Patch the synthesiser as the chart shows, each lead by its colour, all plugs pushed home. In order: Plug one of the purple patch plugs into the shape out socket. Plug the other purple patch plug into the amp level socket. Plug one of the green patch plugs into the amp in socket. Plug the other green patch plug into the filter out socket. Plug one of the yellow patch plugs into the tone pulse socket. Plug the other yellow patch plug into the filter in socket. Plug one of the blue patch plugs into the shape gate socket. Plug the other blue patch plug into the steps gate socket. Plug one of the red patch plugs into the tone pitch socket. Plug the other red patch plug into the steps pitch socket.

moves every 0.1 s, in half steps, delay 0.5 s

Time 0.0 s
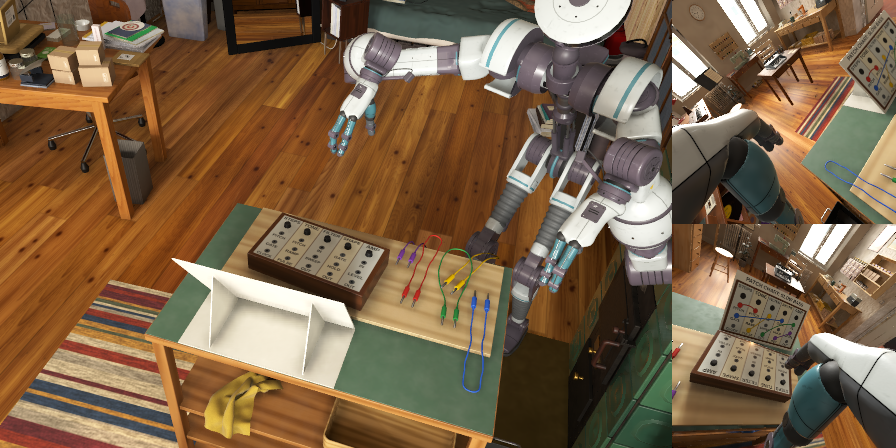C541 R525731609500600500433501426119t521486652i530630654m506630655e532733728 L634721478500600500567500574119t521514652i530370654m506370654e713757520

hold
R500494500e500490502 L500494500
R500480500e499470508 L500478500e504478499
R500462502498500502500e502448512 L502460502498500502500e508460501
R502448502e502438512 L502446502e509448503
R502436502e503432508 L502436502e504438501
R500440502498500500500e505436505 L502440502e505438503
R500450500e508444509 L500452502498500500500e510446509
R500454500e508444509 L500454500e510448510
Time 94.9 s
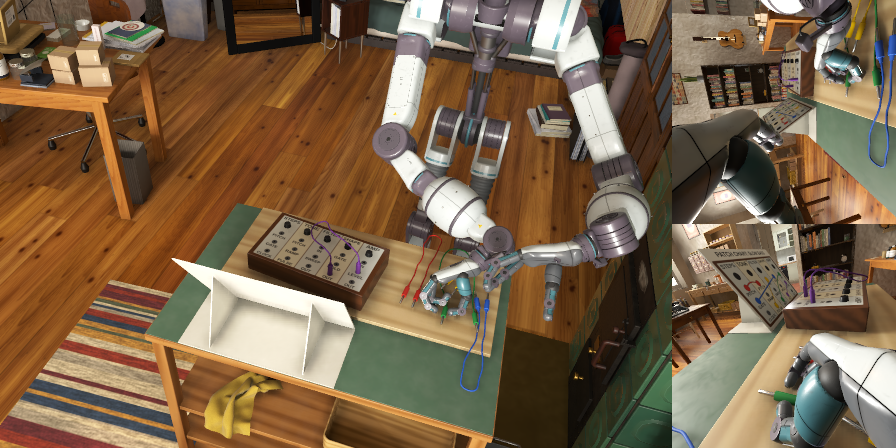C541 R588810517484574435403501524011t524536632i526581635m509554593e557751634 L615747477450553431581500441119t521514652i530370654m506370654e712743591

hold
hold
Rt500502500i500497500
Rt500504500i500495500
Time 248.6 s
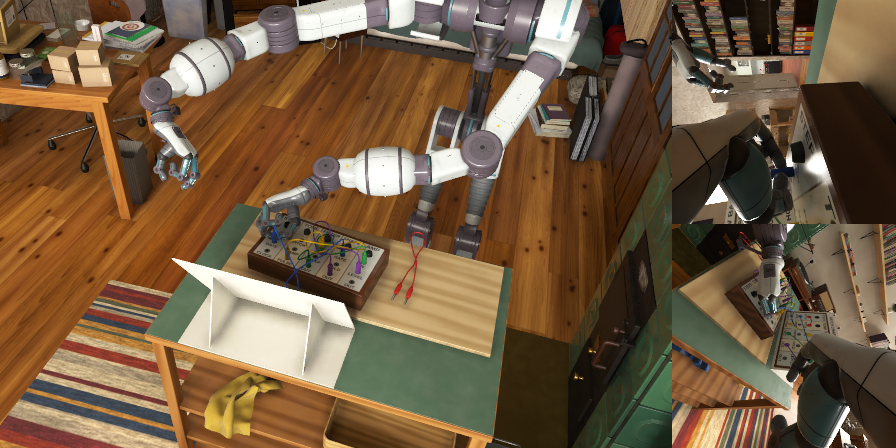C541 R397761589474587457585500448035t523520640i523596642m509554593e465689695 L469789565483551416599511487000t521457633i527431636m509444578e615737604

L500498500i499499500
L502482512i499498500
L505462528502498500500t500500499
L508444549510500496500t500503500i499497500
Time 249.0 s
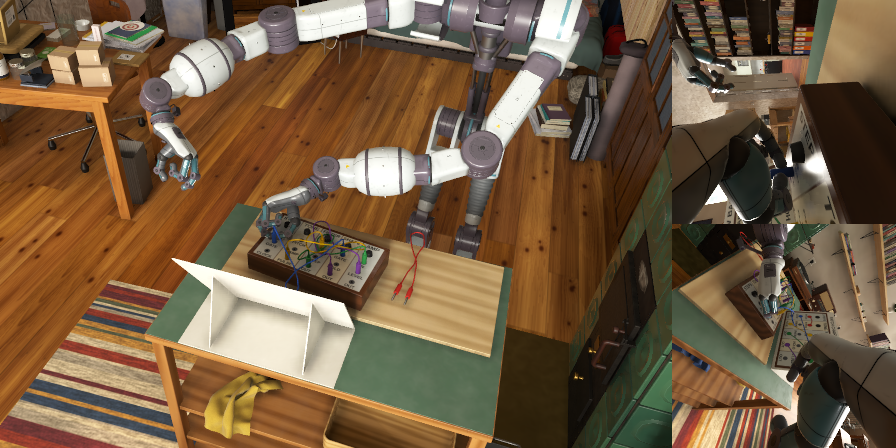C541 R397761589474587458585500448035t523520640i523596642m509554593e465689695 L469789565484552416599511487000t521457633i529431636m509444578e615737603

L510440561519500495500t501507500i499491500m500501505e506470473
L507444564535502490500t502510502i499489499m500501507e495442460
L504454560546502486500t502510502i498488499m500500507e487430462
L504462558552502485500t502511502i499489500m500500507e483422462
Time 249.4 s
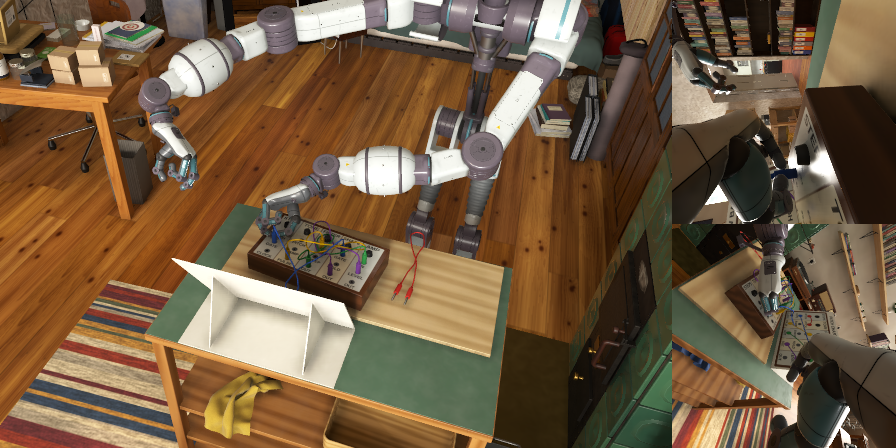C541 R396761589474587457585500448035t523520640i523596642m509554593e465689696 L469786567484552416599511487002t521459633i527429636m509444578e615737603

L503466556554502485500t501510503i499490500m500500507e483430470
L504468548548502486500t498511509i498490506m500501506e484438476
L503474540539502489500t499507507i498493506e487444482
L502486524525502492500t498502503e490464490
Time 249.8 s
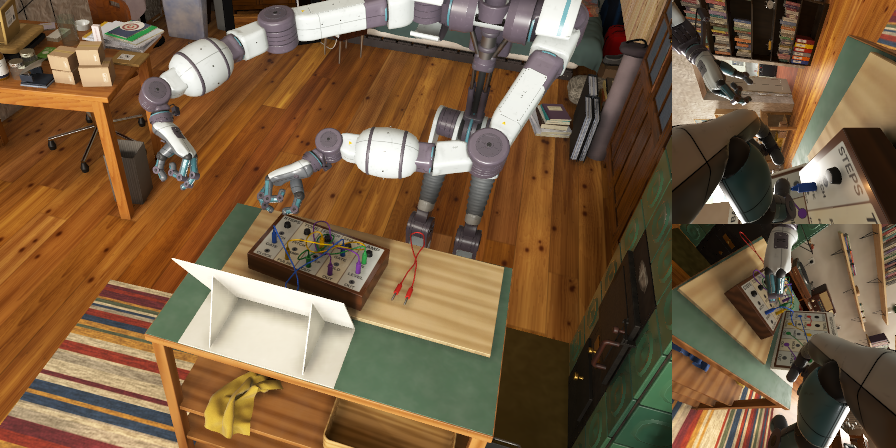C541 R396761589474587457585500448035t523520640i523596642m509554593e465689696 L471775580486566426599508488014t522467633i526420635m509445584e617730597

L499494508511500496500t499499498e495486497
hold
Lt501499499
hold
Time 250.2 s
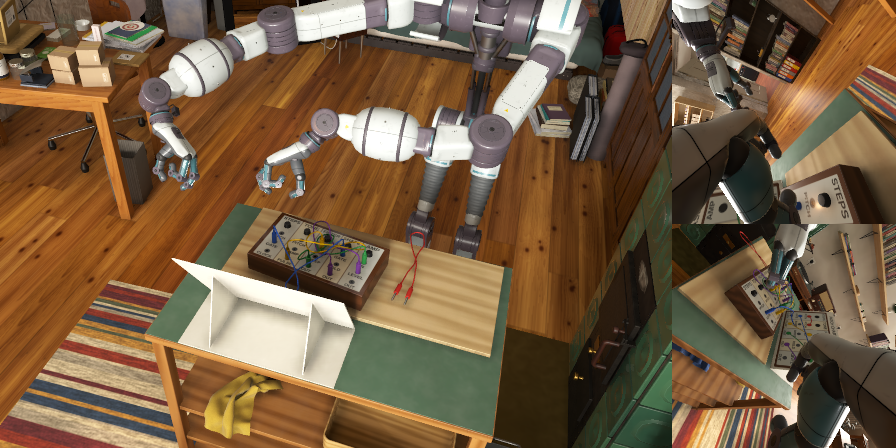C541 R396761589474587457585500448035t523520640i523596642m509554593e465689696 L472769592493588453599502488034t522480641i524406639m509446592e614716590

Re502510500
Re502520502 Lt501500500
Re504526501 L500502500
Re504526501
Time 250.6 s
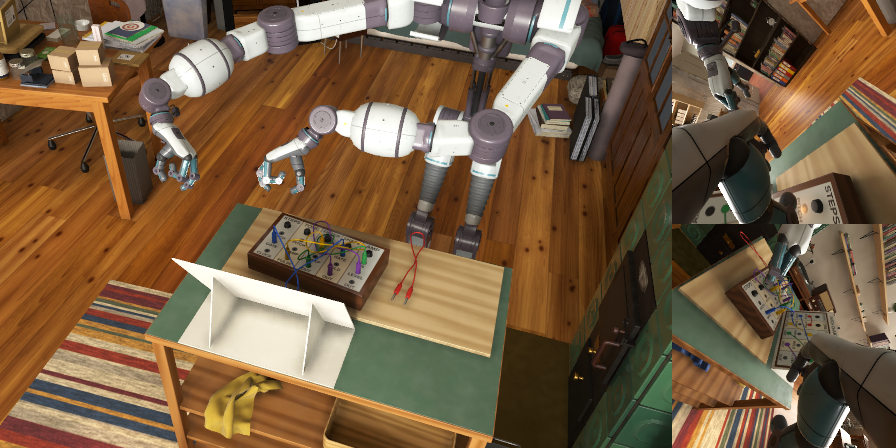C541 R396761589474587457585500448035t523520640i523596642m509554593e465689696 L472768594495591459599500488035t521480640i523404641m509446593e613712589

Re506524499
Re506526497
R500500498e508526497
Re508526497
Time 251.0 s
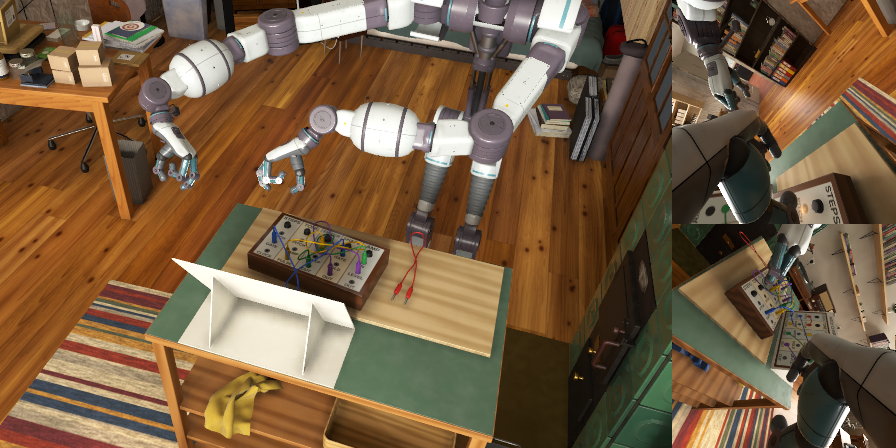C541 R396761589474587457585500448035t523520640i523596642m509554593e465691696 L472768594495591460599500488035t523480640i523404641m509446593e612712589

Re508526497
Re509524494
Re511526492
R500500500e511524492
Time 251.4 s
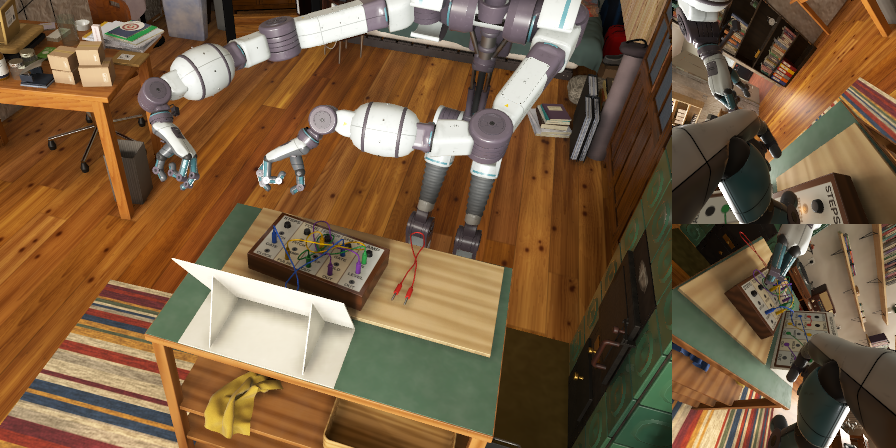C541 R396761589474587457585500448035t523520640i523596642m509554593e466696696 L472768594495591460599500488035t523480640i523404641m509446593e612712589

Re510524490
R500500500e512524488
Re512524488
Re512524486
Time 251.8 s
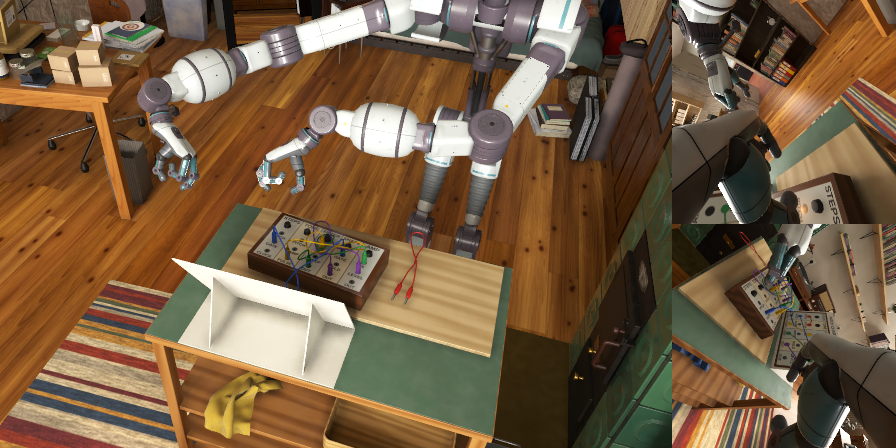C541 R396761589474587457585499448035t523520640i523596642m509554593e468702695 L472768594495591460599500488035t523480640i523404641m509446593e612712589

Re513524484
Re513522484
Re515520481
Re515520479
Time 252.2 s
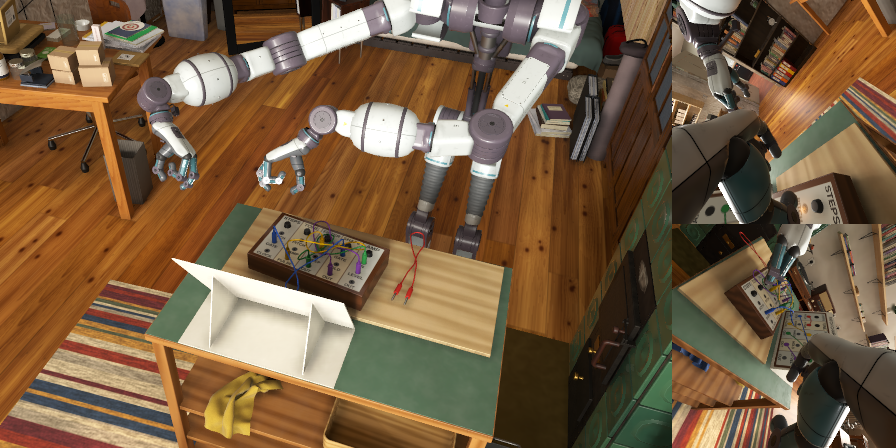C541 R396761589475587457585499448035t523520640i523596642m509554593e470707692 L472768594495591460599500488035t523480640i523404641m509446593e612712589

R500500500e516518477
Re513516482
hold
R500502500
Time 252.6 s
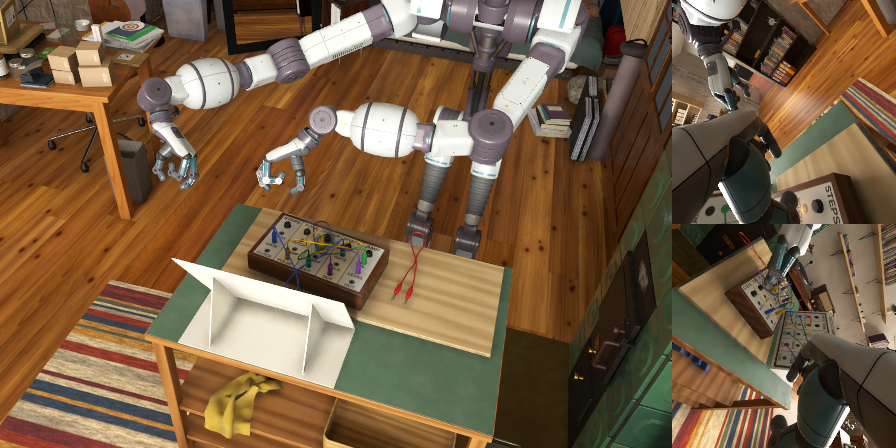C541 R396761589475587457585499448035t523520640i523596642m509554593e472712689 L472768594495591460599500488035t523480640i523404641m509446593e612712589

hold
hold
hold
R516494513t499497505i499503505 L510482496
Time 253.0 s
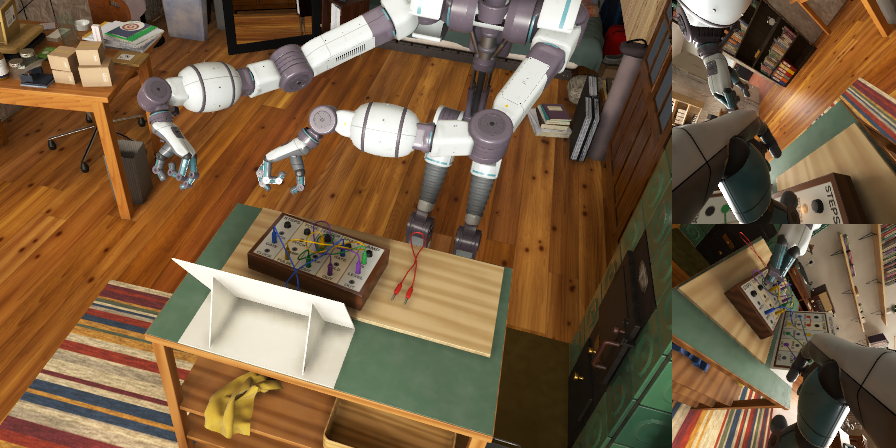C541 R396761589475587457585499448035t523520640i523596642m509554593e475716685 L472768594495591460599500488035t523480640i523404641m509446593e612712589

R535488527500502500500t498494510i498506511 L523462490
R560484532502508500500t499494511i499505511 L540452471504502499500
R581484525506514497500t498495507 L551456455506504499500e551460455
R600488516509526492500t500497504i500502503 L563460430508504499500e564454449
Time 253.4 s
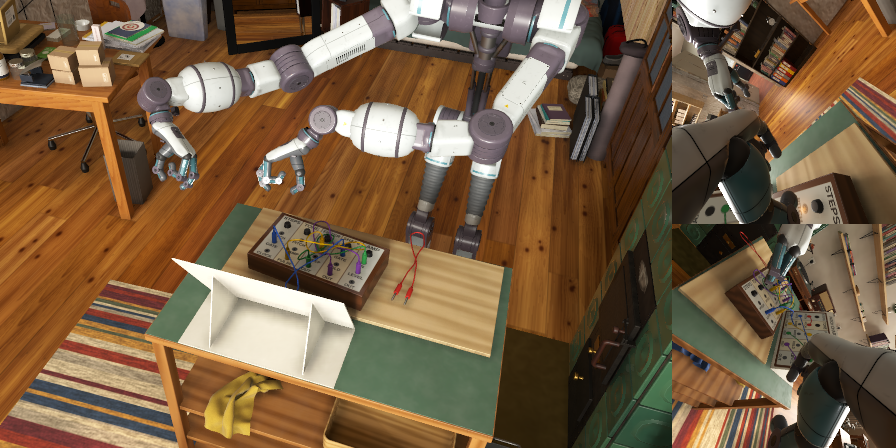C541 R396761589475587457585500448035t523520640i523596642m509554593e475716684 L472768594495591460599500488035t523480640i523404641m509446593e612712589

R618490504512540488500e536574569 L572464413510506498500e577466451
R631498496513550484500 L580472399514506498500e584480455
R632498490513554480500t500499500 L582476395514506498500e582484460
R629498484510554478500 L582476395514508498500e578484467
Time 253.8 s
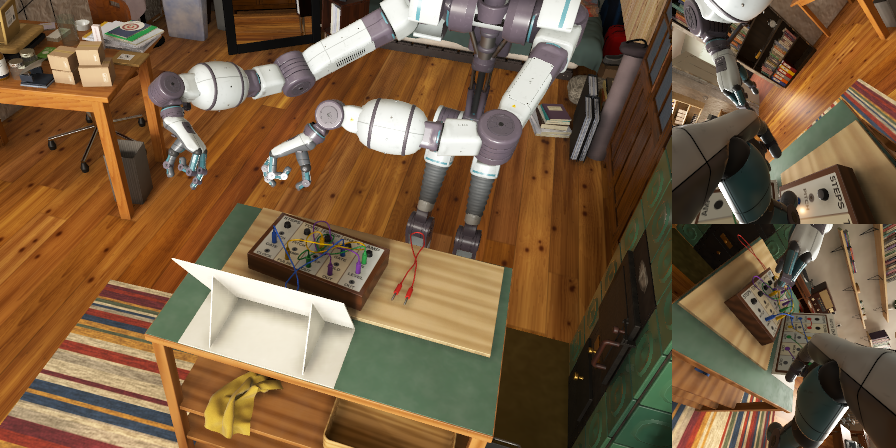C541 R405759594473588460583501444045t522513651i521603653m509554593e477725695 L478760590495592461599500487035t523480640i523404641m509446593e617710585

R625504483510556476500 L580484397514508498500e573490474
R622504479508556476500 L580484395514506498500
R620504478506556475500 L579488393513506496500
R620508476504556475500e560556472 L579490393513506496500
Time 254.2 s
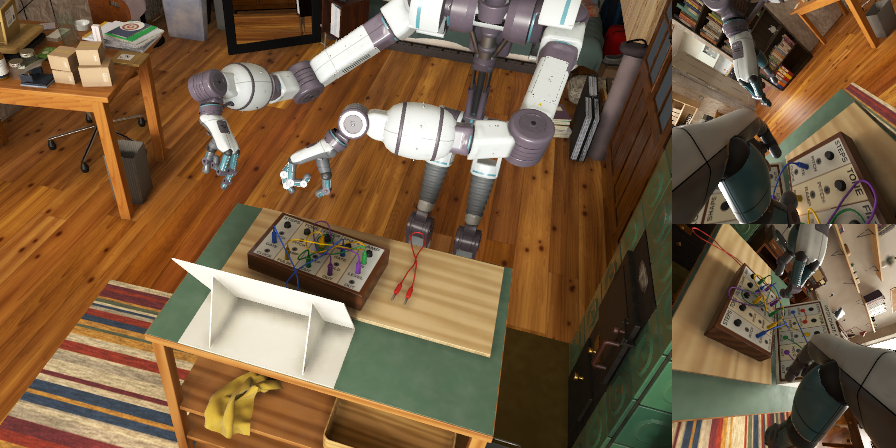C541 R430757595470593478562501421048t522511654i521605655m509554593e484741710 L493754572494594468598500483035t523480640i523404641m509446593e632702574

R615508474502556475500e569558464 L580492395511508496500
R615510474500556474500e577558463 L580494395511508496500
R613510473498556474500e583556462 L578494396511506496500
R613512471494556477500e591556460 L578496396513506496500
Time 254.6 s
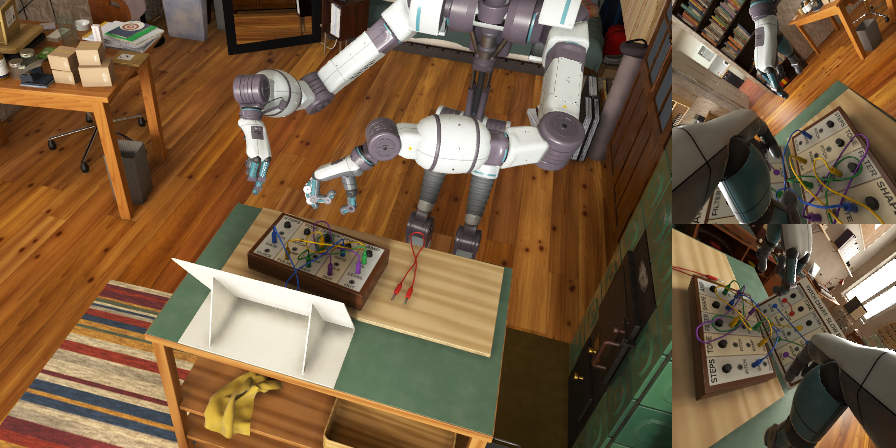C541 R457758592480598495525500403049t521510653i521605655m509554593e493751712 L510750550494597477597501477035t523480640i523404641m509446593e648700568

R612514469492556477500e601556461 L578500396511506496500
R612518469490556477500 L576502398511506496500
R612518467488556480500 L573502403509506494500
R612518465487556482500e600538479 L563506414509506494500
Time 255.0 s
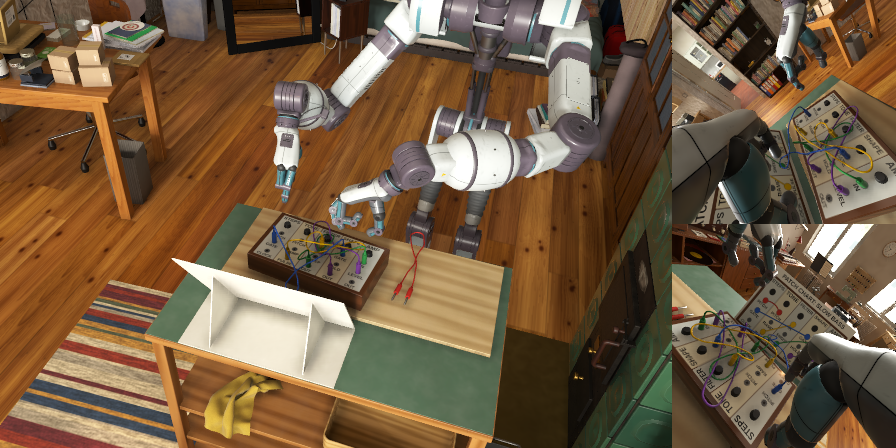C541 R482759586498600499483499401049t521510653i521605655m509554593e507763705 L526748528495599486596500471035t523480640i523404641m509446593e657699566

R611522463485556484500e570524492 L549508429507504495500
R609524463483556485500e533512503 L536512447503502495500
R607528462479556485500e514504502 L523512466499502496500
R607530460478556488500e518504489 L513512482
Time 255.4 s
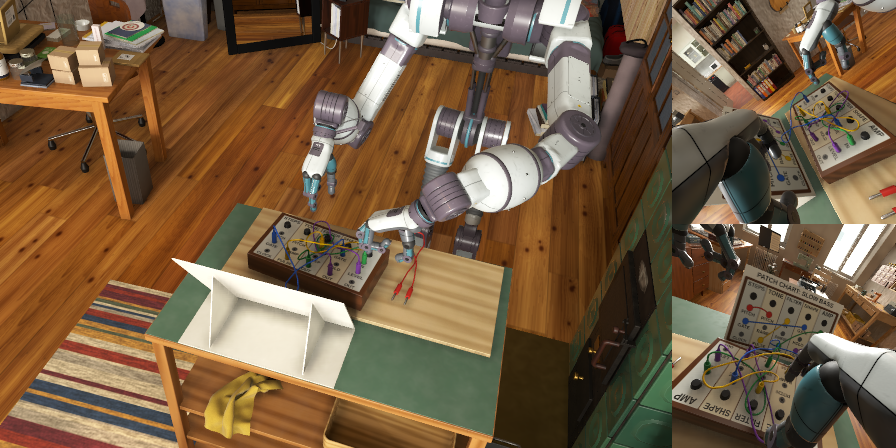C541 R506762579514599490444499417049t521510653i521605655m509554593e528775697 L543748506497600496594502467035t523480640i523404641m509446593e656697566

R610532455478556490500e517498471
R609536451476556492500e523494456
R602540446477556496500e564500449
R600550443477556498500e612508445 L500504500500500498500
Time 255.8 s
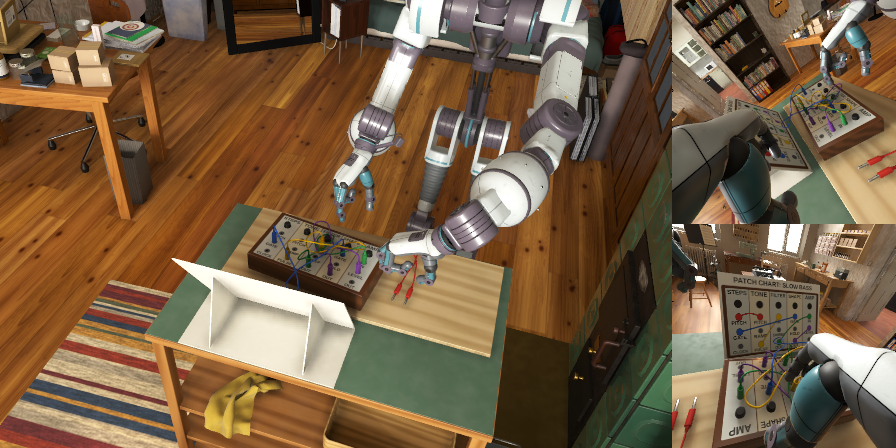C541 R530766570517594472415500448049t521510653i521605655m509554593e544781694 L553750493498600501593502464035t523480640i523404641m509446593e643691568

R599556439476556500500e630502440
R590564434478552502500e589486428
R575572430480544503500e538468412
R546574435486532502500e502460415
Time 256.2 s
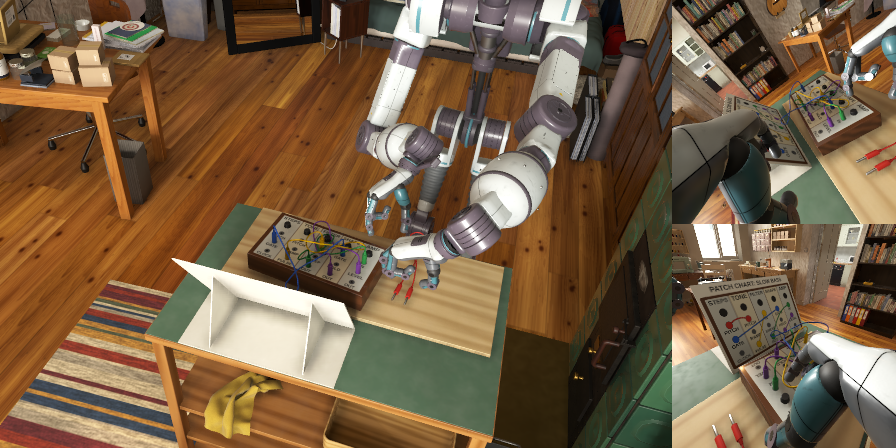C541 R552773559506587450401499487049t521510653i521605655m509554593e547781689 L554751491499600500593501464035t523480640i523404641m509446593e639689569

R519568446494516501500e480462432
R503552459e469468450
R498538474e475480470
R498524486e487492486
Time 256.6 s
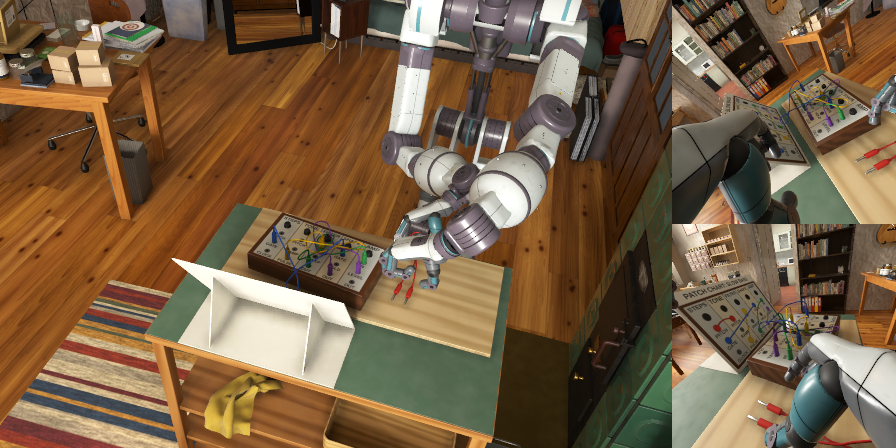C541 R570785545483577439403499526049t521510653i521605655m509554593e569781676 L554751491500600500593500463035t523480640i523404641m509446593e638689569

hold
hold
hold
R498502500
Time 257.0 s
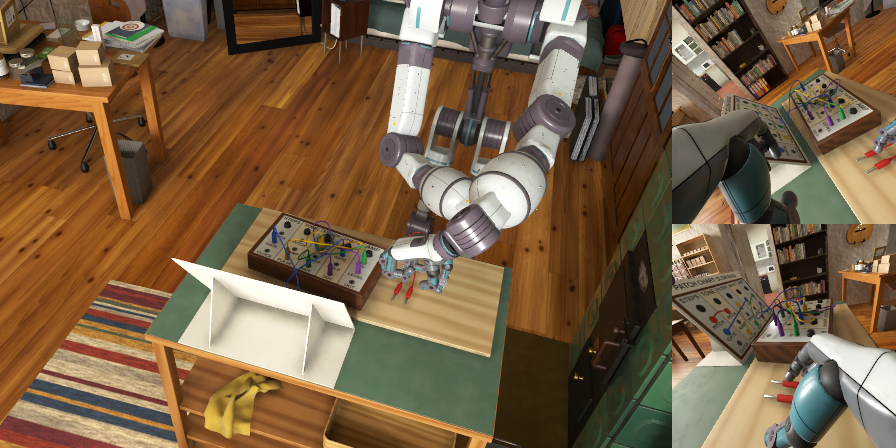C541 R574798534474574437407499537049t521510653i521605655m509554593e567773660 L554752491500600500593500463035t523480640i523404641m509446593e638689569

hold
hold
R498500500
hold
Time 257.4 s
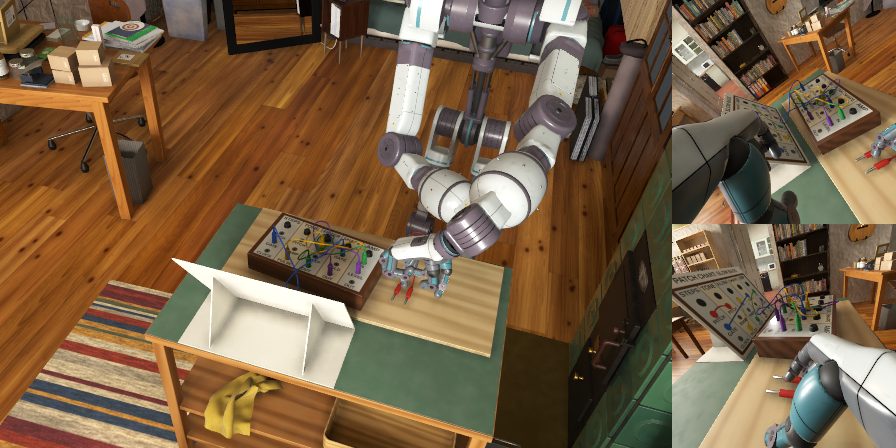C541 R574800533475574438407499536049t521510653i521605655m509554593e566772659 L554751491500600500593500463035t523480640i523404641m509446593e639689569

hold
hold
R500502500
R500506498
R500510498
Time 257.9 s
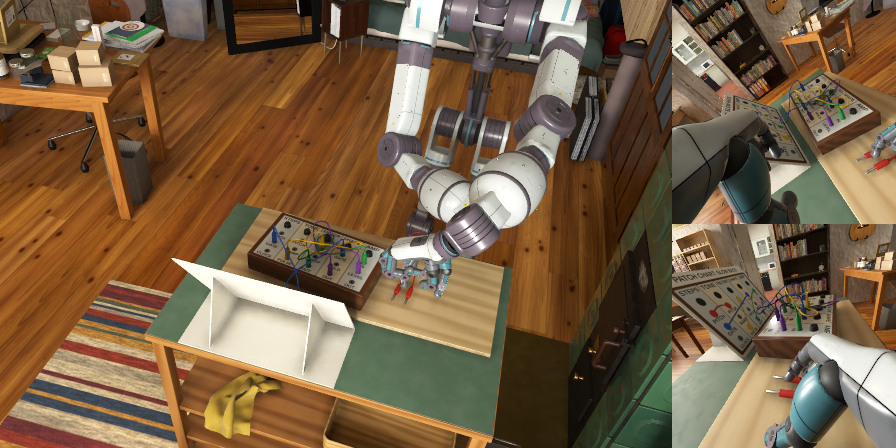C541 R574800533475574438407500536049t521510653i521605655m509554593e565772659 L554751491500600500593500463035t523480640i523404641m509446593e639689569

R502512498
R502512498
R502510498
R500510498
R500512500
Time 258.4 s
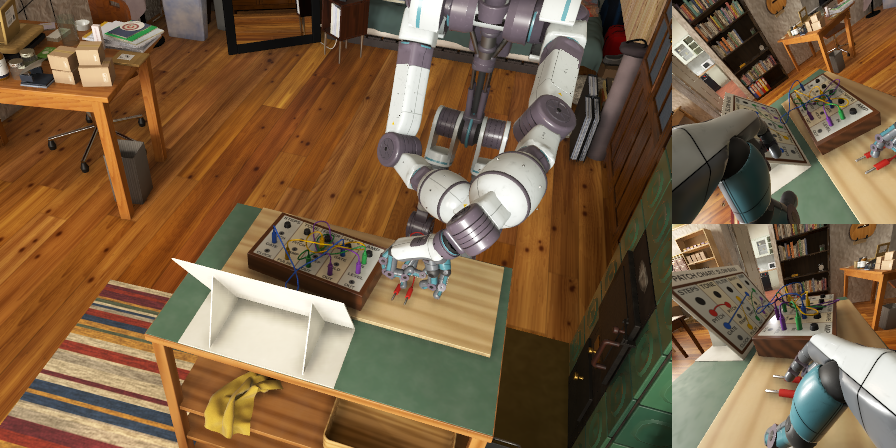C541 R573801533475574438407500536049t521510653i521605655m509554593e565772659 L554751491500600500593500463035t523480640i523404641m509446593e639689569

R500512500
R502510500
R502510500
R500500500
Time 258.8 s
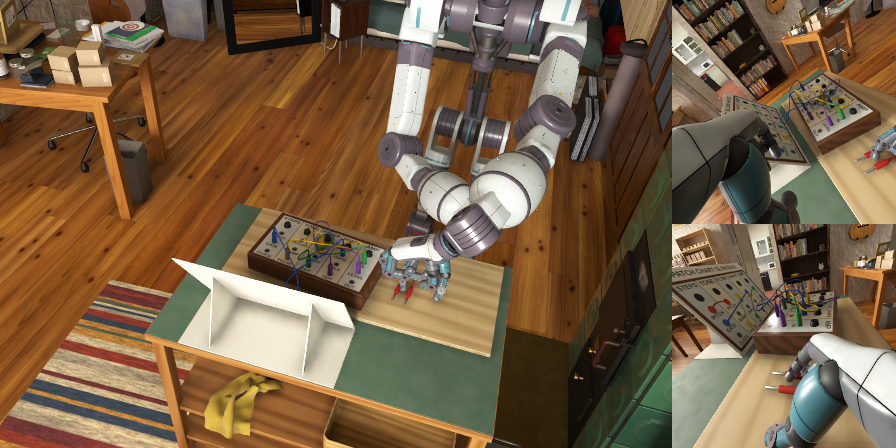C541 R574803533475574438407500536049t521510653i521605655m509554593e566772659 L554751491500600500593500463035t523480640i523404641m509446593e639689569

hold
Ri500500499
hold
hold
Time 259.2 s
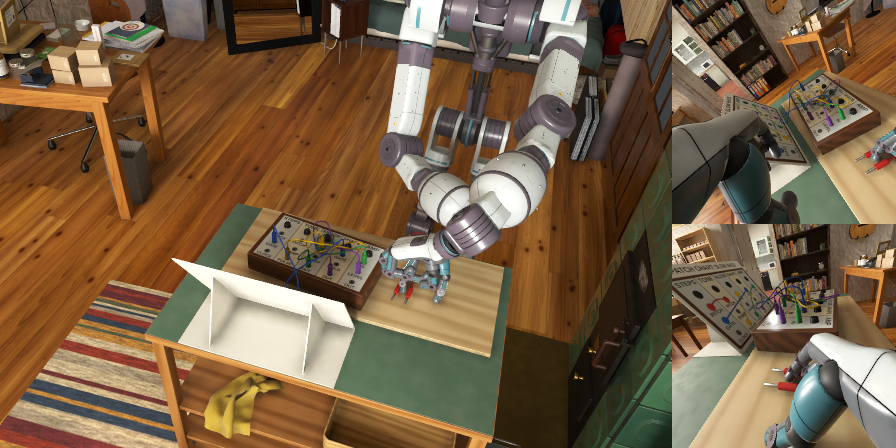C541 R574805533476574438407500536048t522511653i521605655m509554593e567772659 L554751491500600500593500463035t523480640i523404641m509446593e639689569

hold
R502500498
R510498496e501494492
R519498493t499500499e499490482
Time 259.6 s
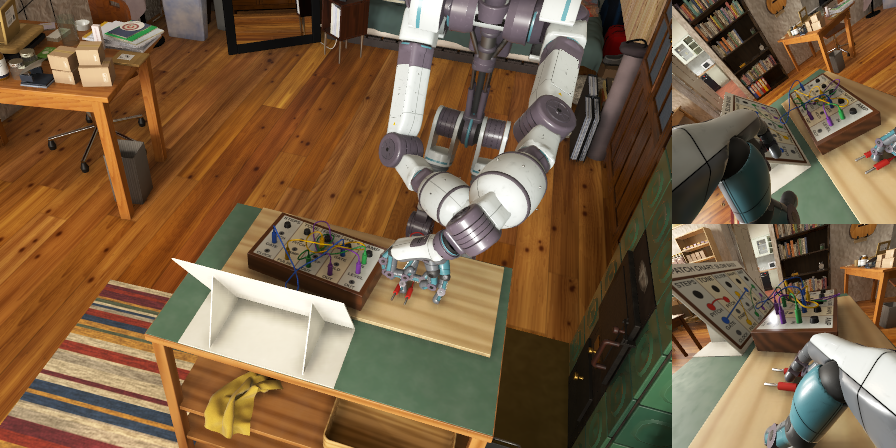C541 R574805533476574438407500536048t522511653i521605655m509554593e567773659 L554752491500600500593500463035t523480640i523404641m509446593e639689569

R532498486t499500500e503482471
R546500482e508476462
R555498479500500498500e506468452
R556502480e505462448
R550502481t501500500e508464452
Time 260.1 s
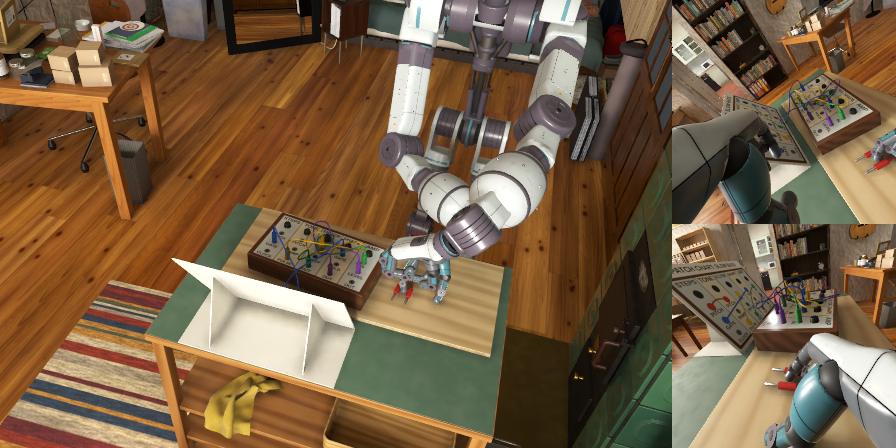C541 R574805532476574438407500536048t522511653i522605654m509554593e567772659 L554752491500600500593500463035t523480640i523404641m509446593e638689569

R542496483e512470462
R527486491e515486481
R508476499e504498497
R472470513e470508513
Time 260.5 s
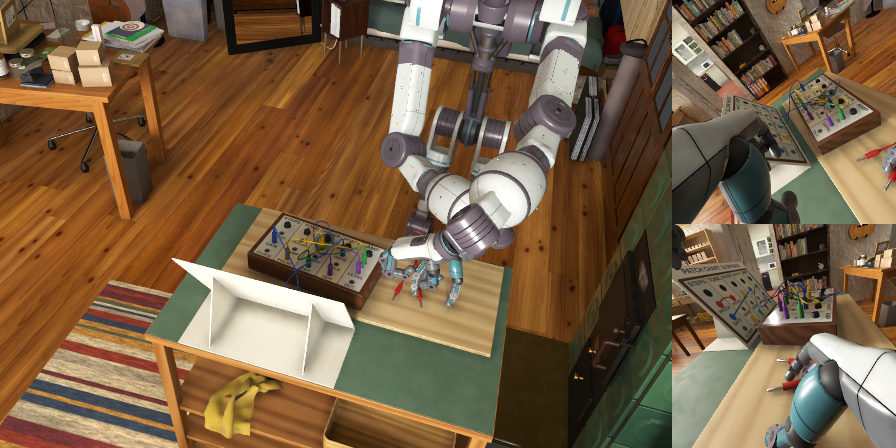C541 R583805529475574437407500537049t521510653i522606654m509554593e568767651 L554751491500600500593500463035t523480640i523404641m509446593e639689569

R436474529e438514527
R413486539e422520540
R407496540e419518546
R413504539e426516545
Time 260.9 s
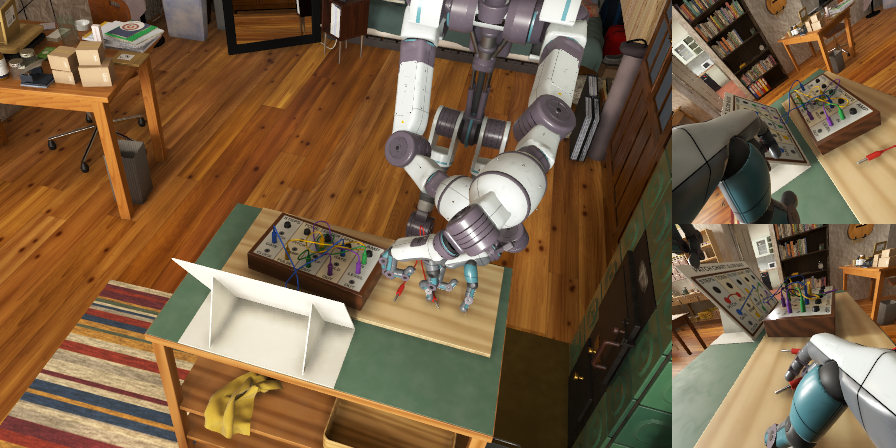C541 R592804525475574438407500537049t522510653i522605654m509554593e570761643 L554752491500600500593500463035t523480640i523404641m509446593e638689569

R428504532e440510539
R459504519
R485502507
hold
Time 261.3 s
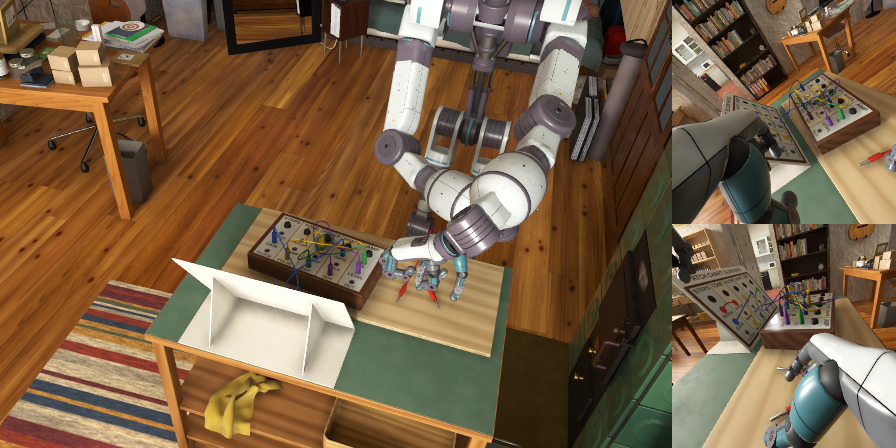C541 R581798530476574437407500536049t522510653i522605654m509554593e560764649 L554751491500600500593500463035t523480640i523404641m509446593e638689569

hold
hold
hold
R501504504500502500500t500502499i500495494
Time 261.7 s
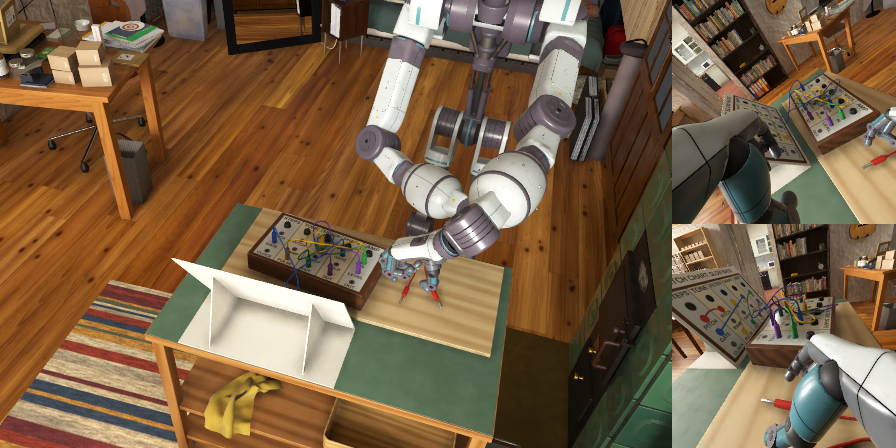C541 R567799538476574437407501536049t522510653i522605654m509554593e547766657 L554751491500600500593500463035t523480640i523404641m509446593e639689569

R501508508500504500500t500506493i501492488
R501512508500504502500t501510485i502491484
R501512508500504502500t502510481i502492487
R499512508500504500500t502508487i502491493
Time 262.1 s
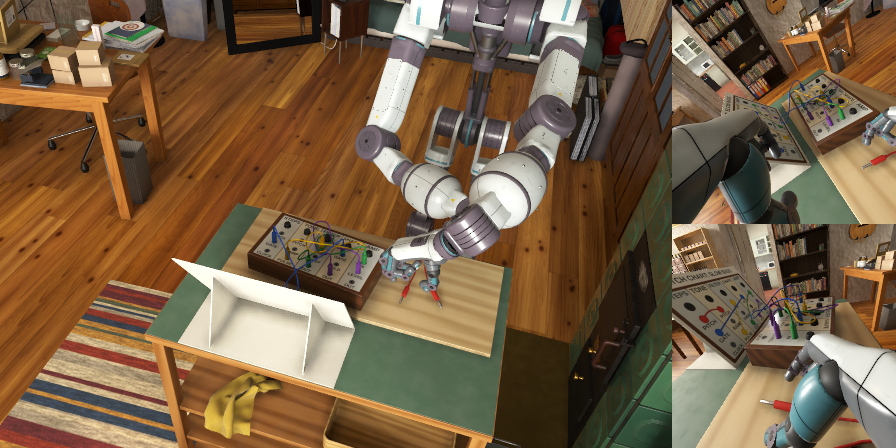C541 R566799537476574438407500536049t522510653i522605654m509554593e547766657 L554752491500600500593500463035t523480640i523404641m509446593e639689569

R499512508500504500500t501507494i502490498
R499512508500504500500t500509499i501495500
R501512508500504500500t500508500i501495500
Rt500506500i500496500
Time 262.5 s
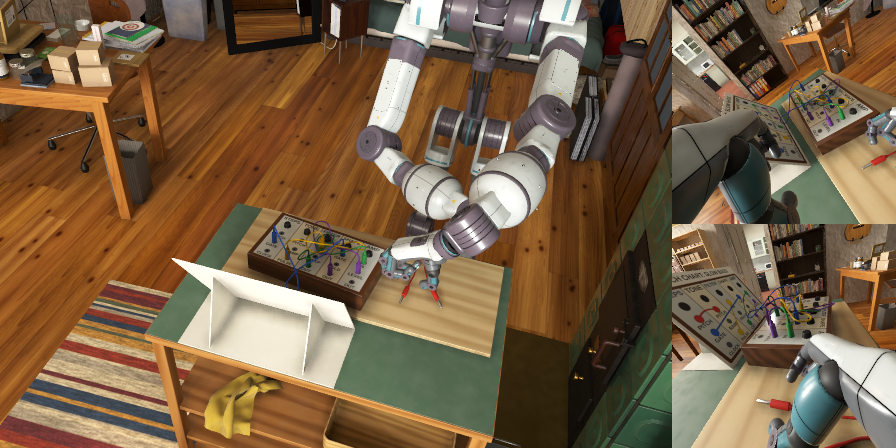C541 R567801539474574438408500539034t523520643i524594639m509554593e548767658 L554751491500600500593500463035t523480640i523404641m509446593e639689569

Rt500501500
Rt500500499
Rt500501500
Rt500501499i500497499m500500499
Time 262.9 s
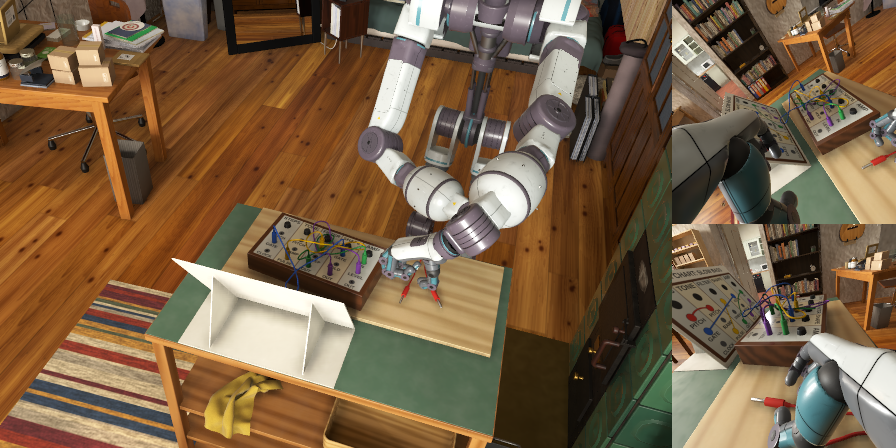C541 R567803541472574439409500541019t524530634i526585635m509554593e549768659 L554751491500600500593500463035t523480640i523404641m509446593e639689569

Rt501500500i500501500
Rt500501500i500501500
hold
hold
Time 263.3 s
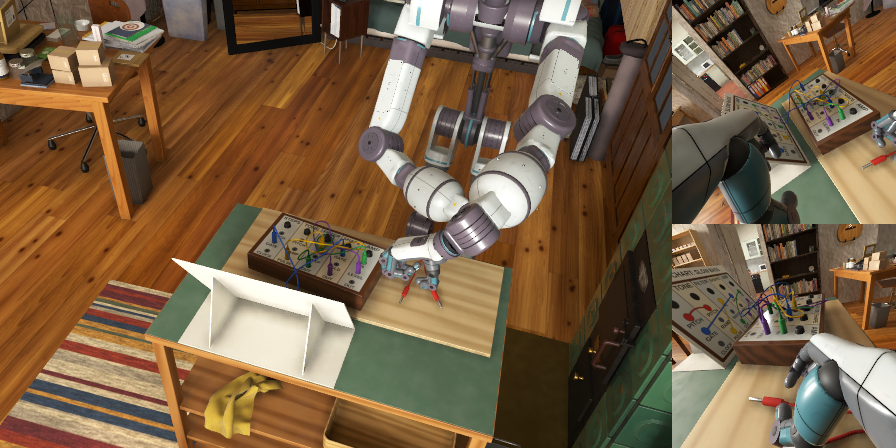C541 R567804541472574439409500542013t524534633i526581635m509554593e550768659 L554751491500600500593500463035t523480640i523404641m509446593e639689569

R500502498m500500501
R497504494
R497504492
R496506490
R496506490
R494506491
R496506490
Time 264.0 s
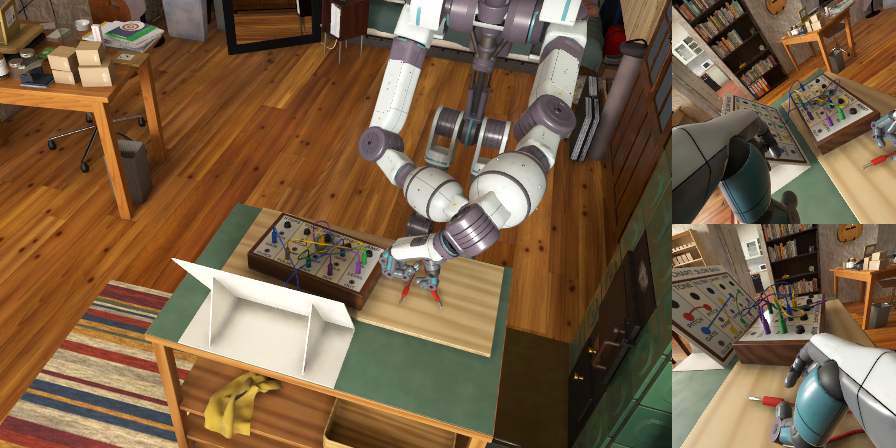C541 R567804541472574439409500542012t524535633i526581635m509554593e550768659 L554751491500600500593500463035t523480640i523404641m509446593e639689569

R497506492
R497506492
R495506493
R497508492e497494492
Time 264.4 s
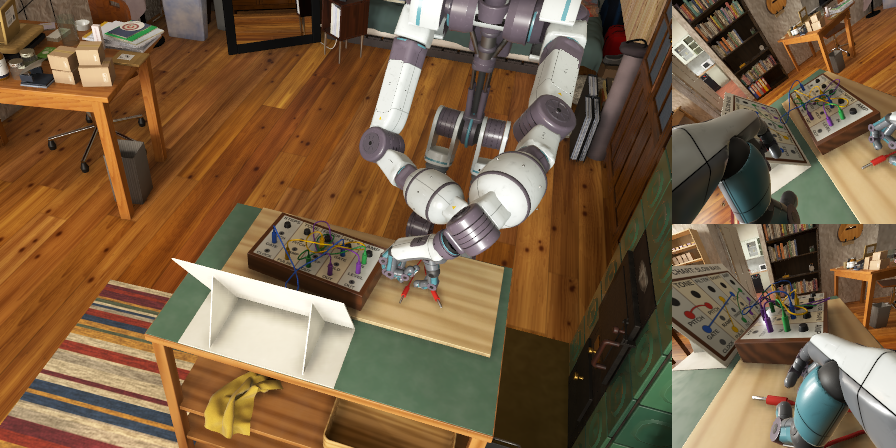C541 R566805539472574439409500542012t524535633i526581635m509554593e551768658 L554752491500600500593500463035t523480640i523404641m509446593e639689569

R497508492
R497508492
R497510494
R497510496
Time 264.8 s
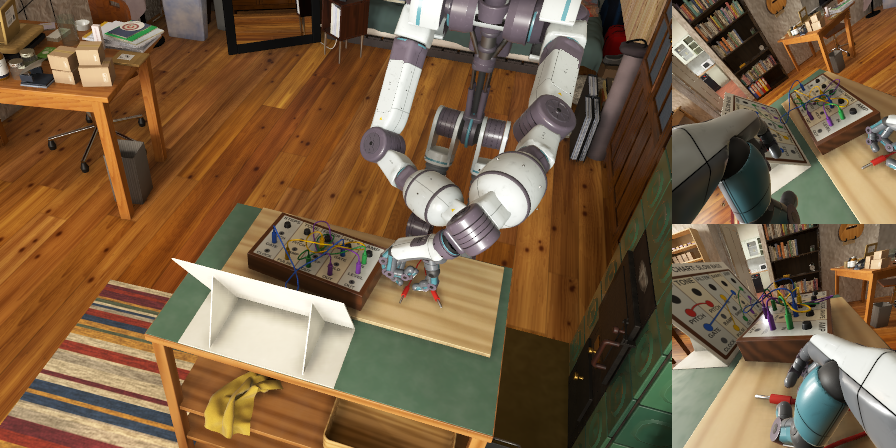C541 R565807537472574439409500542012t524535633i526581635m509554593e551768657 L554751491500600500593500463035t523480640i523404641m509446593e639689569

R498510498
R500512498m499500500
R500500500
hold
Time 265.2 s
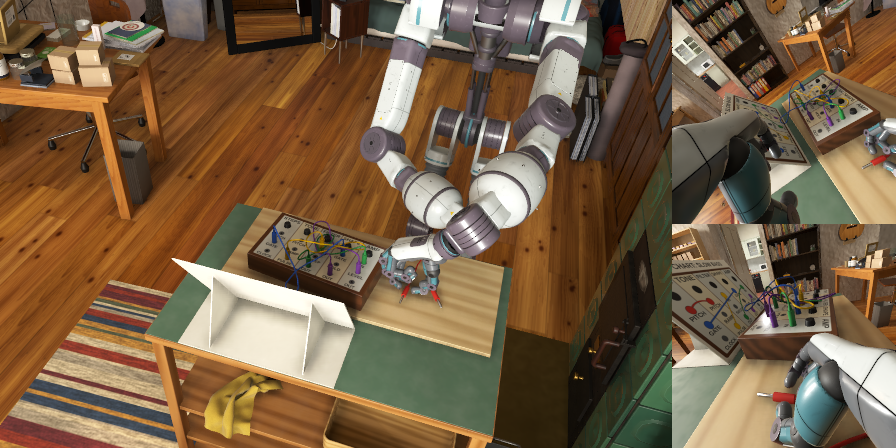C541 R564809536472574439409500542012t524535633i526581635m509554593e551767656 L554752491500600500593500463035t523480640i523404641m509446593e639689569

hold
hold
hold
hold
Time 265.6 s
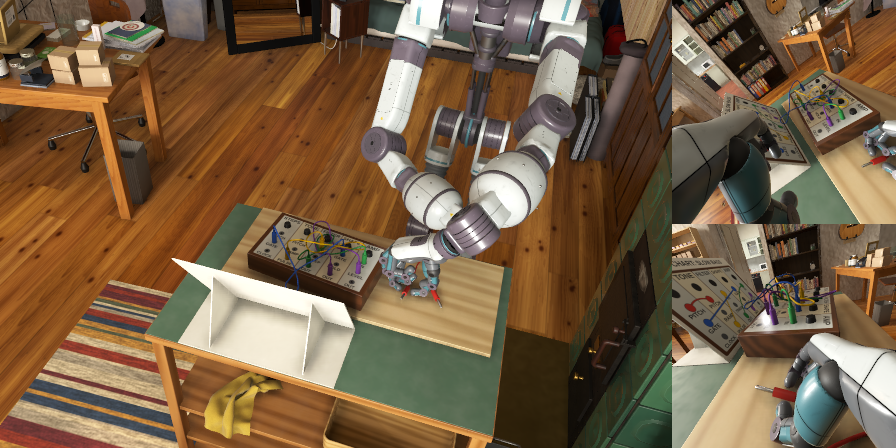C541 R564810535472574439409500542011t525536633i526581635m508554593e552767656 L554751491500600500593500463035t523480640i523404641m509446593e638689569

Ri500499500
Rt500503500i500496500
Rt500504500i500495500
Rt500504500i501495500
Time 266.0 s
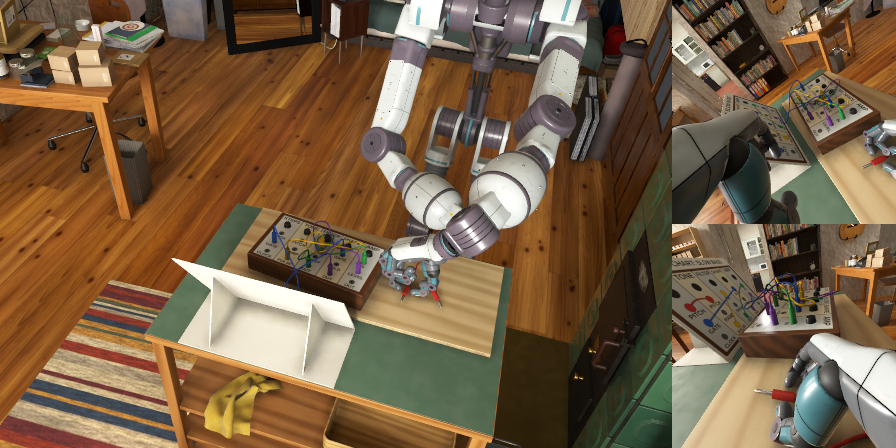C541 R564810535472574439409500542011t524536633i526581635m508554593e551767656 L554751491500600500593500463035t523480640i523404641m509446593e639689569

Ri501495500
Ri501495500
Rt500502500i500495500
Rt500503500i500495500
Rt500499500i500499500
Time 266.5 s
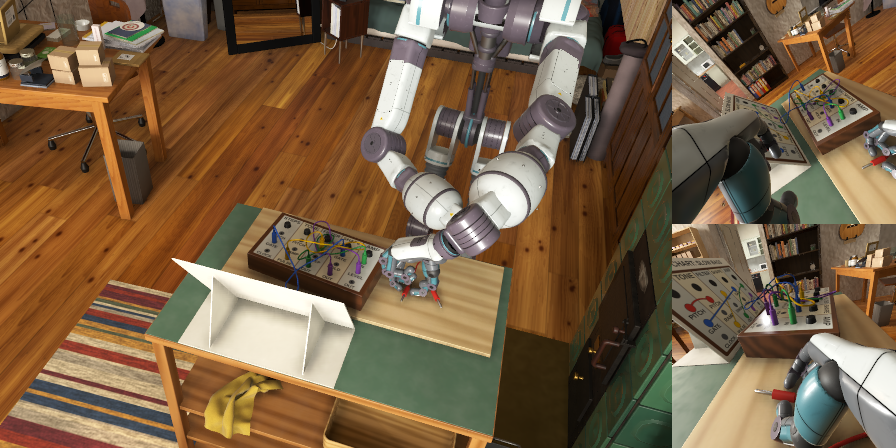C541 R564810535472574439409500542008t524538633i526578635m508554593e552767656 L554751491500600500593500463035t523480640i523404641m509446593e639689569

Rt500503499i500497499m500500499
Rt500506497i501494497m501500496
Rt501508497i502492496
Rt501508497m500500496
